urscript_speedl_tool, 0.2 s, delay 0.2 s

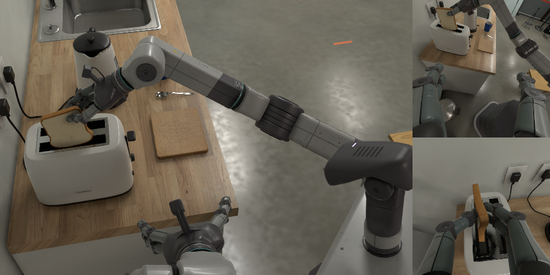R -325 746 792, -82 56 -11, -13 0 99, 2, tips 0 -10 145, 12 9 146, -12 9 146. L -35 654 435, -15 54 83, 94 -17 29, 126, tips 0 75 145, 12 -74 147, -12 -74 147. Camera 1029, 0 72 69, 100 0 0

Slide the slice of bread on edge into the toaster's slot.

speedl(in_tool([-0.077, 0.001, 0.048, 0.01, 0.16, -0.02]), a=5) # right
rq_move(253) # right
set_thumb([0.000, 0.000, 0.000]) # right
set_index([0.000, 0.000, 0.000]) # right
set_middle([0.000, 0.000, 0.000]) # right
speedl(in_tool([-0.001, 0.001, -0.002, 0.00, 0.00, 0.00]), a=5) # left
rq_move(0) # left
set_thumb([0.000, 0.000, 0.000]) # left
set_index([0.000, 0.000, 0.000]) # left
set_middle([0.000, 0.000, 0.000]) # left
